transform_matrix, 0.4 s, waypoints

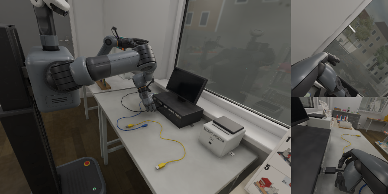R 558 -146 828, 42 -8 -90, -35 -93 -8, 3, tips 17 32 107, 25 61 109, 6 44 75, -13 40 67. L 561 75 1211, 35 -93 -9, -94 -35 -5, 96, tips 17 13 122, 29 -106 123, 6 -107 125, -18 -107 121. Base. Camera 51 -782 1316, 51 74 -44, 85 -52 9
right matrix: 0.838 -0.345 0.423 0.558 -0.346 -0.935 -0.078 -0.146 0.423 -0.081 -0.903 0.828; gripper: 0.003; thumb: 0.017 0.032 0.107; index: 0.025 0.061 0.109; middle: 0.006 0.044 0.075; ring: -0.013 0.040 0.067
left matrix: -0.019 -0.936 0.352 0.561 -0.099 -0.349 -0.932 0.075 0.995 -0.052 -0.086 1.211; gripper: 0.096; thumb: 0.017 0.013 0.122; index: 0.029 -0.106 0.123; middle: 0.006 -0.107 0.125; ring: -0.018 -0.107 0.121
base: 0.000 0.000 0.000

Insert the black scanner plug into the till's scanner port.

right matrix: 0.835 -0.347 0.427 0.559 -0.346 -0.935 -0.084 -0.146 0.429 -0.078 -0.900 0.831; gripper: 0.004; middle: 0.006 0.044 0.074; ring: -0.013 0.040 0.066
left matrix: -0.020 -0.936 0.352 0.561 -0.099 -0.349 -0.932 0.074 0.995 -0.053 -0.086 1.211
